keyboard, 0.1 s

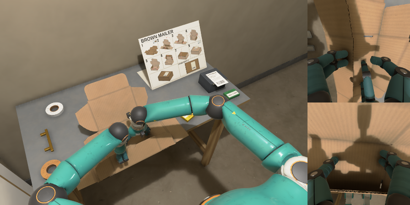R -77 909 606, -12 97 20, 79 -3 61, 99, tips 0 -59 145, 12 58 147, -12 57 146. L -152 877 519, -15 95 26, -47 -30 83, 48, tips 0 34 131, 12 -31 132, -12 -31 132. Base. Camera 930, 1 74 68, 100 -1 0

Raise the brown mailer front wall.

R> z5 L> d5 r9 s10 z15 thumb 0 2 2 index 0 -2 2 middle 0 -1 2
